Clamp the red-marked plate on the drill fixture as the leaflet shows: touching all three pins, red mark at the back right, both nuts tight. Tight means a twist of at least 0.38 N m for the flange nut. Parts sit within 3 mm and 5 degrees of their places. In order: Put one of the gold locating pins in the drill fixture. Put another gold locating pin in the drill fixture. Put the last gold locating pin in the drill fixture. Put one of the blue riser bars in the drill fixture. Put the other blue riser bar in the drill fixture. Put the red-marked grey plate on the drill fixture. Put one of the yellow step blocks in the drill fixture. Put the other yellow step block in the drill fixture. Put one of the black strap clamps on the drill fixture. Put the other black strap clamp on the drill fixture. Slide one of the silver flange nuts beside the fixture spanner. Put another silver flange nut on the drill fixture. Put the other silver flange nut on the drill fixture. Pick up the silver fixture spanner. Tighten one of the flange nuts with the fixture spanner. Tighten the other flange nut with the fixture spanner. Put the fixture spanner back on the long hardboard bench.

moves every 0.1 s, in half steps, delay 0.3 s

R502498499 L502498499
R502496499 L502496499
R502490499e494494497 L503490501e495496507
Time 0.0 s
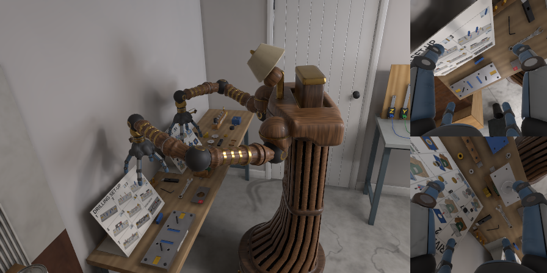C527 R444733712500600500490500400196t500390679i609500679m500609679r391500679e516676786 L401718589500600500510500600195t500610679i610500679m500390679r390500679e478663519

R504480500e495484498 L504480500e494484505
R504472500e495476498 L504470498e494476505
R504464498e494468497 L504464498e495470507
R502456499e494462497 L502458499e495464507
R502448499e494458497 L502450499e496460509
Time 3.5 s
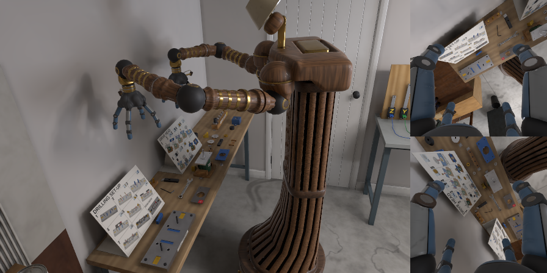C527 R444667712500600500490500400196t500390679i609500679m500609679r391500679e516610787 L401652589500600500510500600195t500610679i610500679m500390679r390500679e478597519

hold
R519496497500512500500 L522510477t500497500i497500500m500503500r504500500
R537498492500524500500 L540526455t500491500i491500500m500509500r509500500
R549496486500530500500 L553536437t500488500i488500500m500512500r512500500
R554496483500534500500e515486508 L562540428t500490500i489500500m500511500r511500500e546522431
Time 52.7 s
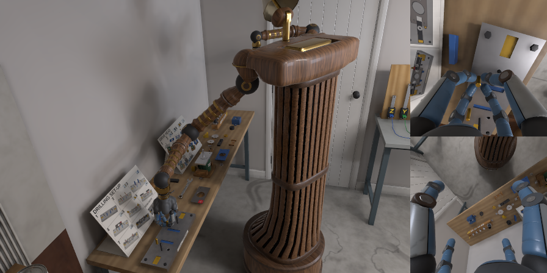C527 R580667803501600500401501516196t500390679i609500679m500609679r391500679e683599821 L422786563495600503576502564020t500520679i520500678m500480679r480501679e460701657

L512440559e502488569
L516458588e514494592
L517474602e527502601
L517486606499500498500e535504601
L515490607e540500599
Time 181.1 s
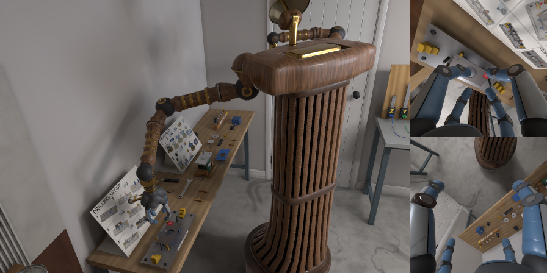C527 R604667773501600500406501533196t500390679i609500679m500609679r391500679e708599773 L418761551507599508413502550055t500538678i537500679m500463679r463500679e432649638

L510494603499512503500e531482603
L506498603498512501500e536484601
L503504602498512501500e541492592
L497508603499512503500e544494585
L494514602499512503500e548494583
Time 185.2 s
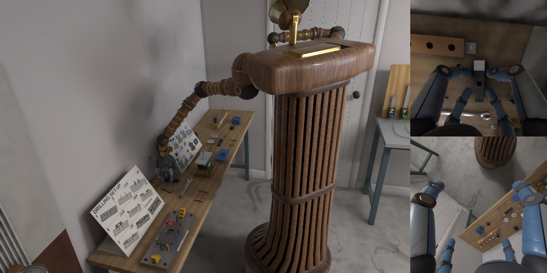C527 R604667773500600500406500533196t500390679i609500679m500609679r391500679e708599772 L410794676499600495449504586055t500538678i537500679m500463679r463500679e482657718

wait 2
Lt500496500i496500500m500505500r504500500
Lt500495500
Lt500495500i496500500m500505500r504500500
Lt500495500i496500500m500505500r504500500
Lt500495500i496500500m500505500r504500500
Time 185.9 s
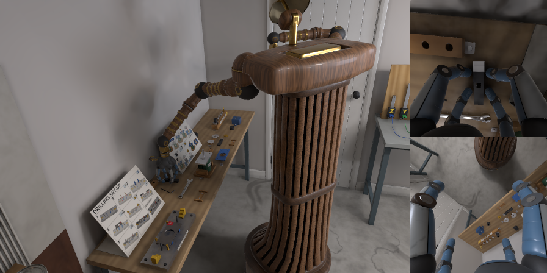C527 R604667773500600500406500533196t500390679i609500679m500609679r391500679e708599772 L410795677498600496449503586054t500536679i537500679m500463679r463500679e482658718

Lt500495500i496500500m500505500r504500500
Lt500500499i495500500m500502500r504500500
Lt500501500i500499500m500501499r505500500
Lt500495498i495500498m500507497r505500498
Lt500486495i484500492m500518492r515499493
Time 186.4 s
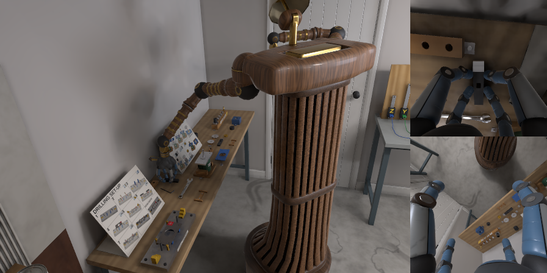C527 R604667773500600500406500533196t500390679i609500679m500609679r391500679e708599772 L410795677498600496449503586039t500529679i531500679m500470680r470500679e482658718

Lt500480490i474501485m499527485r524499486
Lt500480490i472502484m498528484r526498485
Lt500483490i474505485m495525485r522496487
Li477508487m494524487r520493489
Li477510488r520492489
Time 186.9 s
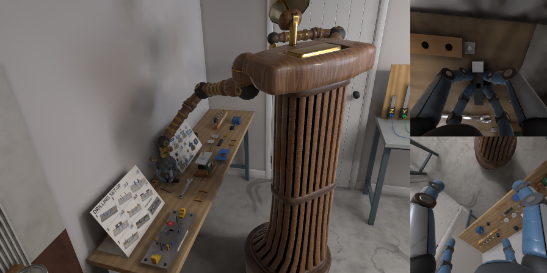C527 R604667774500600500406500533196t500390679i609500679m500609679r391500679e708599772 L411795676498600495449503586031t500525678i527497677m503475678r475503677e482658718

Li477511487r520491489
hold
Li477512487m493524486r520490489
hold
Li477513487r520488489
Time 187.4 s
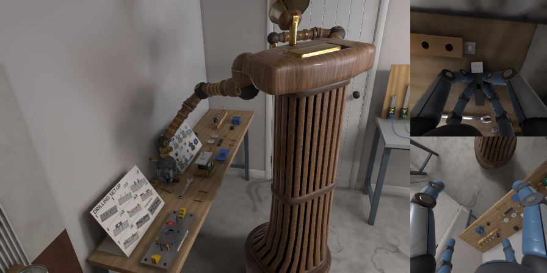C527 R604667773500600500406500533196t500390679i609500679m500609679r391500679e708599772 L410795676498600495449503586028t500524677i525495677m503476677r477504676e482658718

L500496500i477514487m492523487
hold
Li477515486m491523486r520487488
hold
L501494497t501483491i477517486m490523486r520486488
L501476497
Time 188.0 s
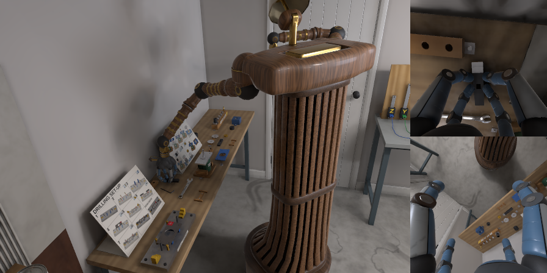C527 R604667773500600500406500533196t500390679i609500679m500609679r391500679e708599772 L410795677498600495449503586029t500525677i525496677m503476677r477504676e482658718

L502454495500502500500
L504436473500508500500t501483490i477518485m489523486r520484488e498460510
L506428447500516500500e491458505
L506436420499524498500e481472494
L507452404501530497500e471488483
L507462395501532497500t501483491m487523487r520483488e465498475
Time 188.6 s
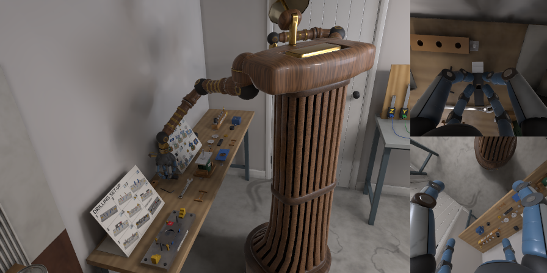C527 R604667774501600500406501533196t500390679i609500679m500609679r391500679e708599772 L411785673497600495453503588029t500525677i525497677m503476677r477504676e482652720

L504464394501532497500e463502472
L507466395499532498500e461506468
L508466394500532500500t501483491i477518486m486524486r520482488e459508465
L509464396500534500500t501483491e460512462
L508464397499534498500t501483490r520482487e461516459
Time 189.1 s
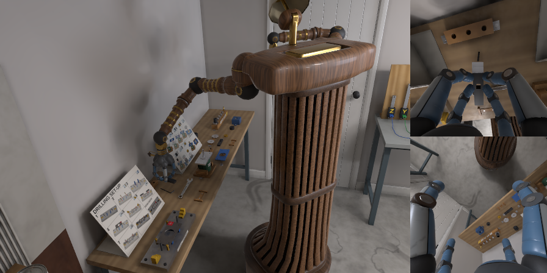C527 R604667773500600500406500533196t500390679i609500679m500609679r391500679e708599772 L412772643497600497484503599029t500525677i525497677m503476677r477503676e472648714

L508464397499532498500t501483490e458514454
L507466395500532500500t501483490m485524485e455512449
L508470394500532500500t501483490e455516444
L508476394500534500500t501483490e457524439
L507486393500534500500t502483490m484524485e458528432
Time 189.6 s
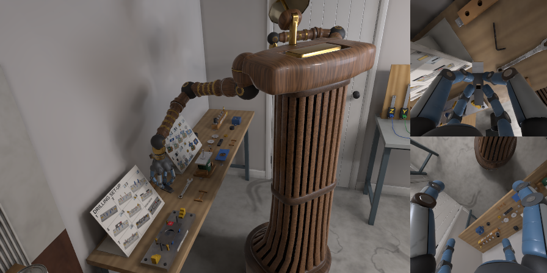C527 R604667773500600500406500533196t500390679i609500679m500609679r391500679e708599772 L414763617497600498513502599029t500525677i525497677m503476677r477503676e462651704

L509498392500534500500t502483490e459532425
L507508393500532500500t502483490e463538420
L509514392498532501500t502483490m483524485r521483487e468540417
L508516394499534503500t502483490e474540414
L508518394499532503500t502483490e478542410
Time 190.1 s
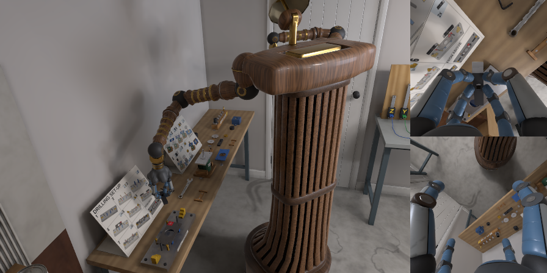C527 R604667773500600500406500533196t500390679i609500679m500609679r391500679e708599772 L416761585497600500547501588029t500525677i525497677m503476677r477503676e447660679

L508518394499532503500t502483490m483524485e483538410
L510516393499532503500t502483490e486534408
L511516395499532503500t502483490e490530406
L508518394499532503500t502483491e495528403
L508518394499532503500t502483490e500526403
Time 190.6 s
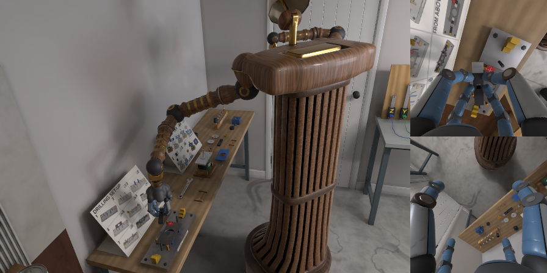C527 R604667773500600500406500533196t500390679i609500679m500609679r391500679e708599772 L418767555496600502573501569029t500525677i525497677m503476677r476503676e441671652

L510518398497532504500t502483490e505524405
L510520414497526504500t502483490e509520421
L505520436499520503500t502483490e510516436
L503512467t502483490e507510469
L502500490496502502500t502483490e502504499
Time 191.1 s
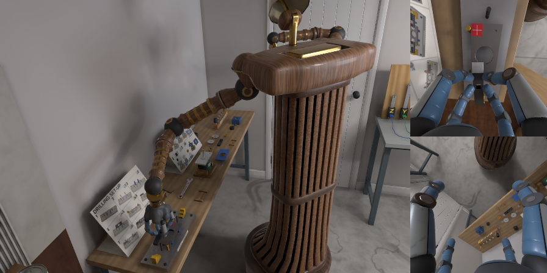C527 R604667773500600500406500533196t500390679i609500679m500609679r391500679e708599773 L420772529496600503589502546029t500525677i525497677m503476677r476503676e441677628

Lt502483490e499500512
Lt502483490
Lt502483490
Lt502483490
Lt502483490r520482487
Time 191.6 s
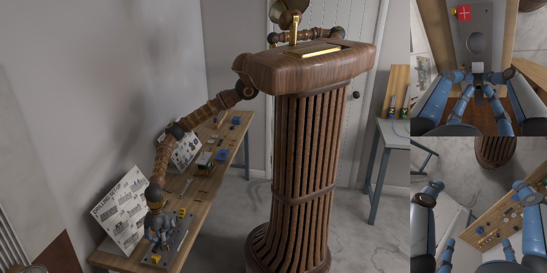C527 R604667774501600500406501533196t500390679i609500679m500609679r391500679e708599773 L421775523496600503592503539029t500525677i525497677m503476677r476503676e443679620

Lt502483490
Lt502483490
L503496501t502483490
Lt502483490
L504498498t502483490
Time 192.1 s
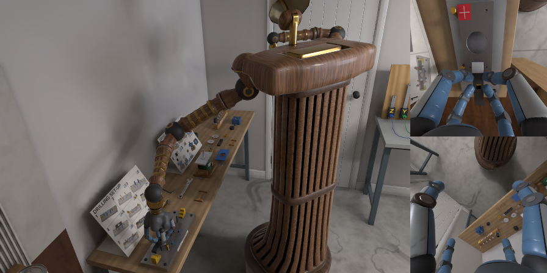C527 R604667773501600500406501533196t500390679i609500679m500609679r391500679e708599773 L420775523496600502592503539029t500525677i525497677m503476677r476503676e443679620

Lt502483490
Lt503483490
Lt503482490
L503498501497500499500t503482490
L501500502495498498500t503483490
L500500500494498497500t503483490
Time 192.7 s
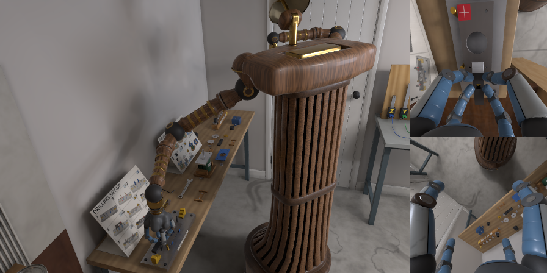C527 R604667773501600500406501533196t500390679i609500679m500609679r391500679e708599773 L421775523496600502592503539029t500525677i525497677m503476677r476503676e443679620

L502502499495498498500t503482490
L504506498t503482490
L504508498t503482490
L504506498t503482490
L503506501t503482490
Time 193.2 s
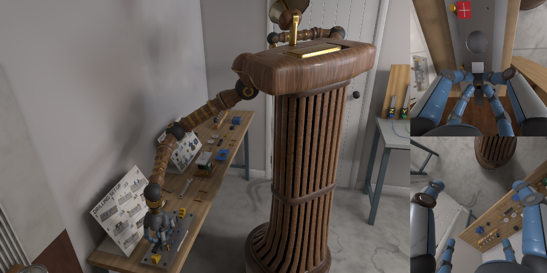C527 R604667773501600500406501533196t500390679i609500679m500609679r391500679e708599773 L420776523497600498591503540029t500525677i525497677m503476677r476503676e443681622

L503506501t503482490
L502506499t503482490
L502506499t503482490
L502506499t503482490
L504506498t503482490
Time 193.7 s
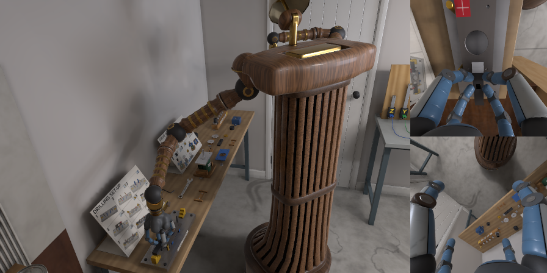C527 R604667773501600500406501533196t500390679i609500679m500609679r391500679e708599773 L420779523497600498591503541029t500525677i525497677m503476677r476503676e444682622

L504506498t503482490
L504506498t503482490
L502504499t503482490
L503500501t503482490
Lt503482490
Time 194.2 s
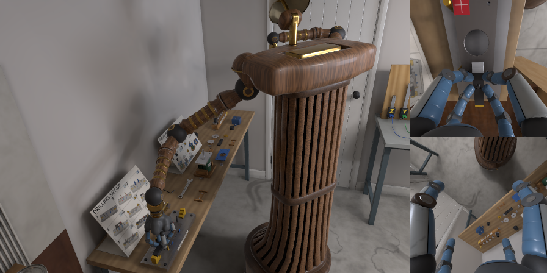C527 R604667773501600500406501533196t500390679i609500679m500609679r391500679e708599773 L420782523497600498591503541029t500525677i525497677m503476677r476503676e445684621

Lt503482490
Lt503482490
L502500499500500500500t502491495i487507494m494514493r511494494
Lt500499500i499500500m500501500r501500500
Lt500501500i501500500m500499500r499500500
Lt500501500i502501500m499498500r498499500
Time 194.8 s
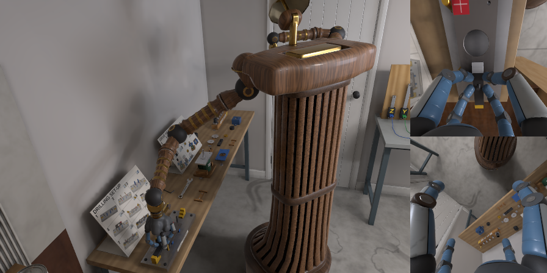C527 R604667773501600500406501533196t500390679i609500679m500609679r391500679e708599773 L420783523497600498591503541029t500525677i525497677m503476677r476503676e445684621

Lt500502500i502501500m498498500r498499500
Lt500503500i502502500m498497500r497499500
Lt500505500i504502500m498496500r496498500
Lt500505500r496498500
Lm500498500r498499500
Lt500503501i500500499
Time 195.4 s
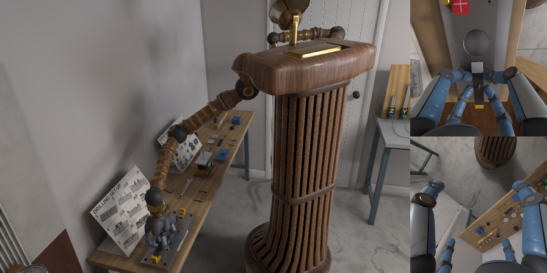C527 R604667773501600500406501533196t500390679i609500679m500609679r391500679e708599773 L420783523498600498591503540036t500527677i529496677m503472678r473504677e445684621

Li499500500
hold
L504494498t500506501i503501501m499495500r496500501e495492503
L504468503t500508502i505502502m499494501r494499502e488480511
L503442514m498494501r494498502e485474528
L505440549500498500500t500501501i504502501r496498501e487478563
L509454583e494484593
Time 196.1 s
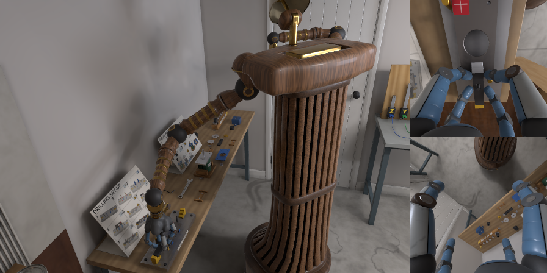C527 R604667773501600500406501533196t500390679i609500679m500609679r391500679e708599773 L421782523497600498591503541047t500534678i532497677m502468678r469503677e444682622

L508466602r498499500e502488605
L509476608e510490605
L512482606e516492604
L511482605e521490602
L510482605e525484600
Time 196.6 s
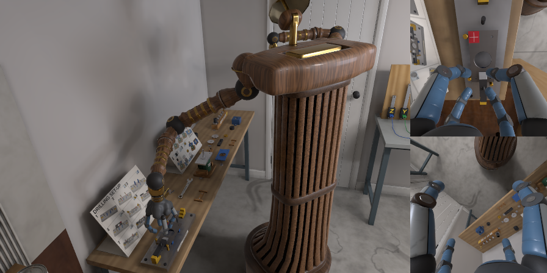C527 R604667774501600500406501533196t500390679i609500679m500609679r391500679e708599773 L421769542497600498591504541054t500537679i537500679m501463679r463500678e443677647

L510482605e528480598
L510482607503498496500e534480597
L510482607e538478595
L510482607e542474593
L510482607e548472592
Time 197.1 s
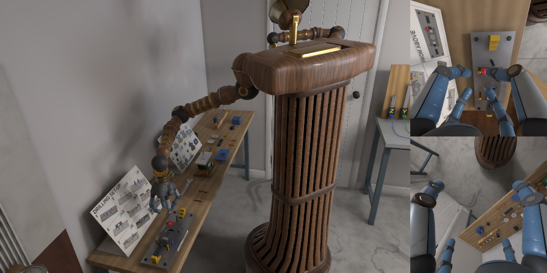C527 R604667773501600500406501533196t500390679i609500679m500609679r391500679e708599773 L423765569497600498591504541054t500537679i537500679m501463679r463500678e448674669

L509482608e552468588
L510482605
L510480605
L511482605e562462576
L510482605
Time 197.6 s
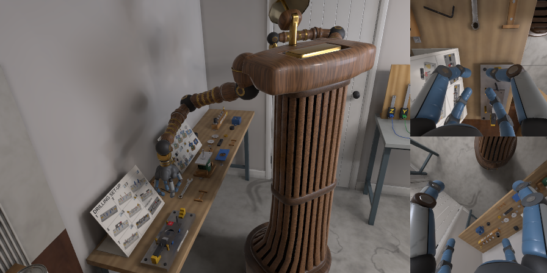C527 R604667773501600500406501533196t500390679i609500679m500609679r391500679e708599773 L425760599498600498591503542054t500537679i537500679m501463679r463500678e461667695

L509482604
L509482604502498499500
L509480604e566456554
L509480604
L509482604
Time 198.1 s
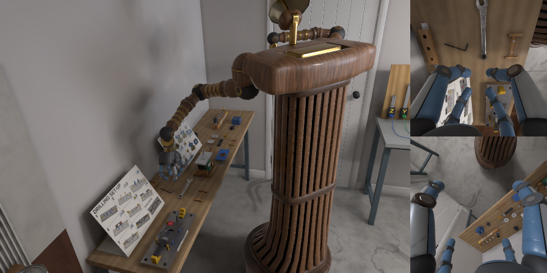C527 R604667773501600500406501533196t500390679i609500679m500609679r391500679e708599773 L428755629498600498591503542054t500537679i537500679m501463679r463500678e479658717

L511484605502500499500
L515486603e573464537
L521492602e569466529
L531500599e577474528
L541508596502500499500e583482525
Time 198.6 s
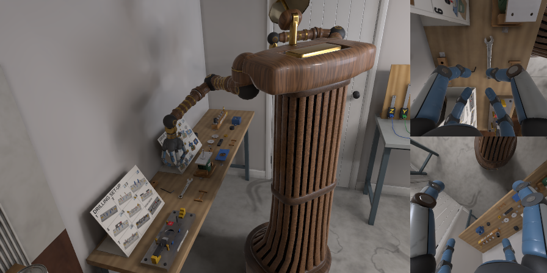C527 R604667774501600500406501533196t500390679i609500679m500609679r391500679e708599772 L430750659498600499590502543054t500537679i537500679m501463679r463500678e500648731

L550514591e583486520
L553516590e583488516
L553518590e581488512
L553520590
L554520587502498499500
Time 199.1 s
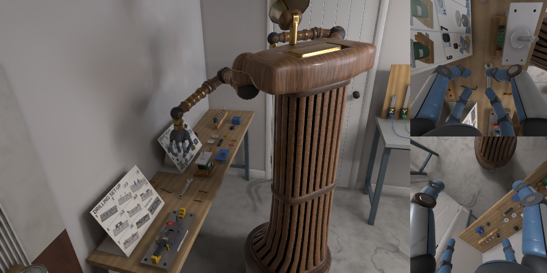C527 R604667774501600500406501533196t500390679i609500679m500609679r391500679e708599772 L441751690498600499590502543054t500537679i537500679m501463679r463500678e527640739

L554518587
L552518588e563492499
L552518588e557492497
L553518590e552496496
L553518590e545498495
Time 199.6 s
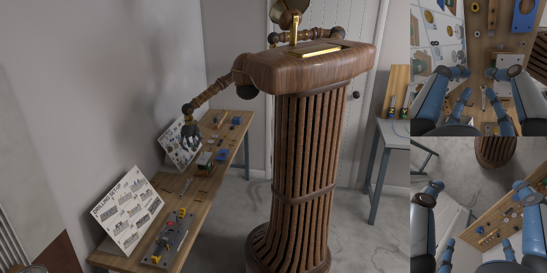C527 R605667774500600500406500533196t500390679i609500679m500609679r391500679e708599772 L456757715499600499590502544054t500537679i537500679m501463679r463500678e548638740

L554518587e542500494
L554518587502500499500e539506493
L552518588e535508493
L552518588e530510493
L554518587e526514493
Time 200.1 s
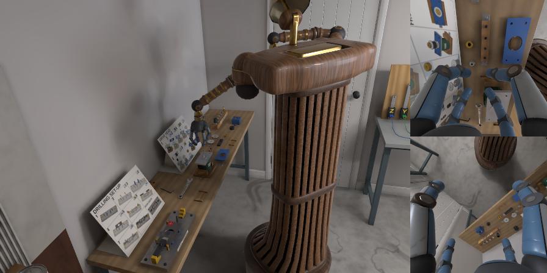C527 R604667774500600500406500533196t500390679i609500679m500609679r391500679e708599773 L471762741499600499590501544054t500537679i537500679m501463679r463500678e562637739

L554518587502500499500e521516493
L552518588e517518494
L553518590e511524494
L552518588502498499500e504528495
L554518587e498530496
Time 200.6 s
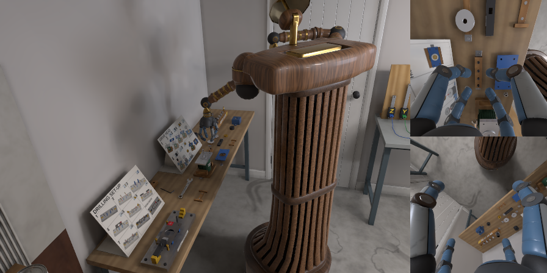C527 R605667774500600500406500533196t500390679i609500679m500609679r391500679e708599773 L485767764499600499590501545054t500537679i537500679m501463679r463500678e568640737

L553516585e495532496
L546514575e487532500
L536512560e484528499
L519506533
hold
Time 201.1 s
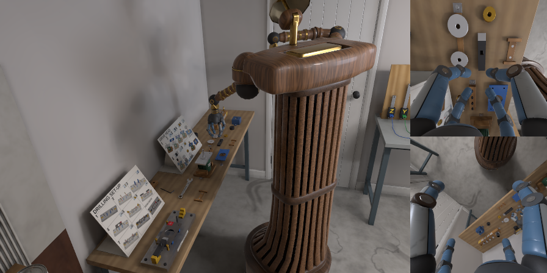C527 R604667774500600500406500533196t500390679i609500679m500609679r391500679e708599773 L501773792500600499589501545054t500537679i537500679m501463679r463500678e570648736

hold
hold
hold
hold
L496498497
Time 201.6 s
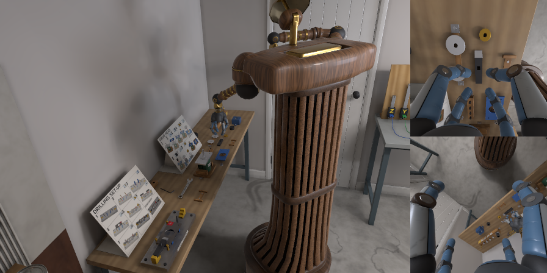C527 R604667774500600500406500533196t500390679i609500679m500609679r391500679e708599773 L505774799500600500589500545054t500537679i537500679m501463679r463500678e569650736

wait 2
L498498496
hold
L498498496
L498510496
L500532496
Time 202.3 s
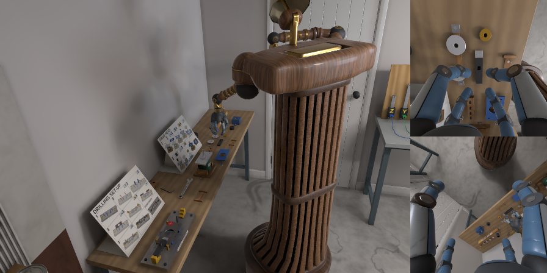C527 R604667774500600500406500533196t500390679i609500679m500609679r391500679e708599773 L504774799500600500589500545054t500537679i537500679m501463679r463500678e569650736

L502552495
L502566495e470550495
L500562496502498499500e468546494
L500548496e472540494
L500536496e476532497
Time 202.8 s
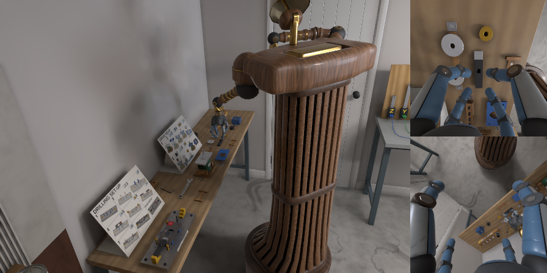C527 R605667774500600500406500533196t500390679i609500679m500609679r391500679e708599773 L505783798500600500589501545054t500537679i537500679m501463679r463500678e567655735

L501526497
L501516497
hold
hold
Lt500501500
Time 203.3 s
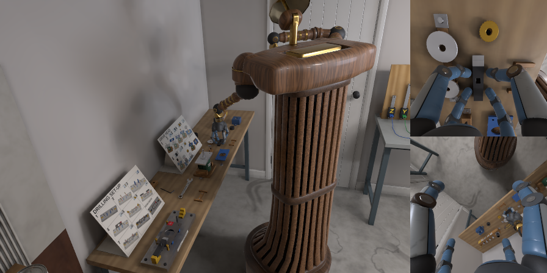C527 R604667774500600500406500533196t500390679i609500679m500609679r391500679e708599772 L505795798500600500589500546054t500537679i537500679m501463679r463500678e561664734

Lm499499500
Lt500495500i496500500m499504500r504500500
Lt500496500
Lt500495500i496500500
Lt500495500i496500500m500504500r504500500
Li496500500m500504500r504500500
Lt500495500i496500500m500504500r504500500
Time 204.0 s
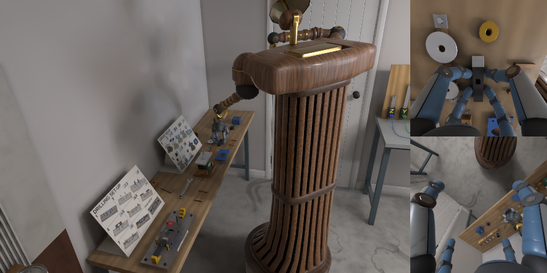C527 R604667774500600500406500533196t500390679i609500679m500609679r391500679e708599773 L505795798500600500589500546047t500533679i533500679m500466679r466500678e561664733

Lt500495500i500501500m500501500r504500500
Lt500501500i501500500m500499500r504500500
Lt500501500r505500500
Lr505500500
Lt500492497i489501496m500510496r509500496
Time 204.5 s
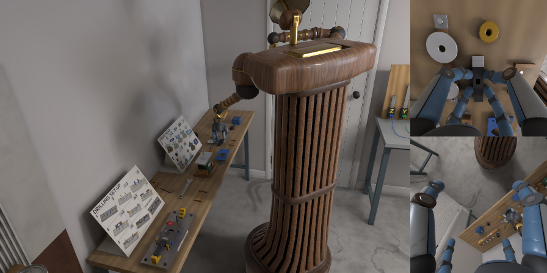C527 R604667774500600500406500533196t500390679i609500679m500609679r391500679e708599773 L505795798500600500589500546040t500528679i531499679m500468679r471500679e561664733

Lt500484493i478501490m500521490r519500489
R498498496 Lt500479489i470501484m499529484r527500483
Li473502485m498526486r524498485
Li474505485m495522488r521494488
Li477509487m494520490r518491490
Li477510487r518490490
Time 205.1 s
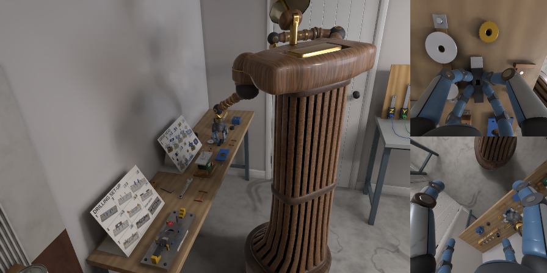C527 R604667774500600500406500533196t500390679i609500679m500609679r391500679e708599773 L505796798500600500589500546027t500523677i526494677m504476675r480506675e561664733

Li477511486m493520489
Li477512486r518489489
L499486498i476513486m492520489r518488489
L498466496
L491444487500496500500i476515486m491520489r518487490
L480426465500486500500e520448512
L464430440500476500500i476516486r518486490e517444511
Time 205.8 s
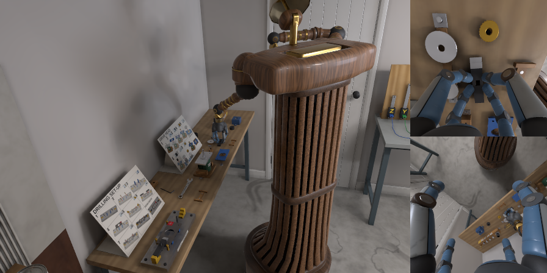C527 R604667774500600500406500533196t500390679i609500679m500609679r391500679e708599773 L505794798500600500589500546028t500523677i526495677m504475676r479505675e563662734

L451448422500470500500e506456508
L443462412497466499500i476518486m490520489r518485489e497468506
L441466411497464499500e488474508
L441468411498462501500i476519486m489520489r518483489e482478509
L442468410498462501500e480476508
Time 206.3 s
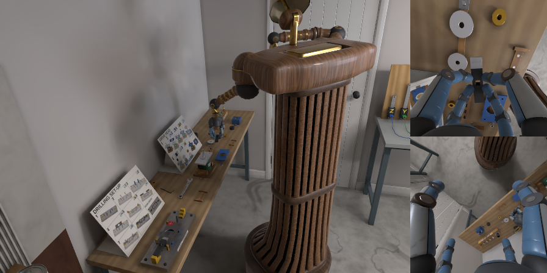C527 R605667773500600500406500533196t500390679i609500679m500609679r391500679e708598773 L497779787500600501580499560028t500523677i526495677m504475676r479505675e568650736

L442468410498464501500t501484491i476519485m488520489r518483489e475478508
L441468409497464499500e464482509
L441468409497462499500t501484491m487521488r518482489e460482510
L442468410500464500500e457482509
L442468410500464500500e454484508
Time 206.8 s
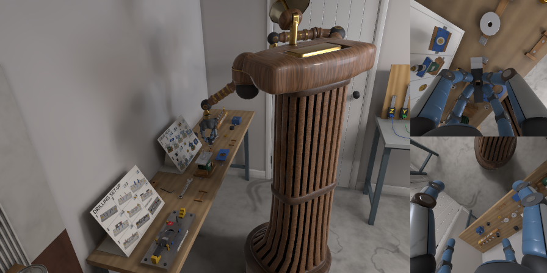C527 R604667774500600500406500533196t500390679i609500679m500609679r391500679e708599772 L480770760500600501551500586028t500523677i526496677m504475676r479504676e563640738

L442468410498464501500t501483490m486521488r519482488e452484507
L442468410497464499500e445486506
L442466410497464499500e439488504
L442468410500464500500t501483490m485521488r518482489e438490503
L442468410500464500500e437490501
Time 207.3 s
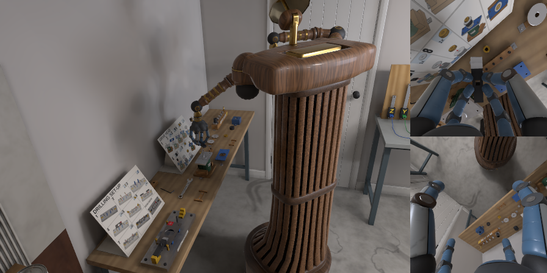C527 R604667774500600500406500533196t500390679i609500679m500609679r391500679e708599772 L466762738500600501521499598028t500523677i526496677m504475676r479504676e553635740

L441468409498462501500e427490497
L442470410498462501500t501483490m484521487e426488496
L448474408499464498500
L453476405500464500500t501483490m483521487
L463488402500464500500t501483490
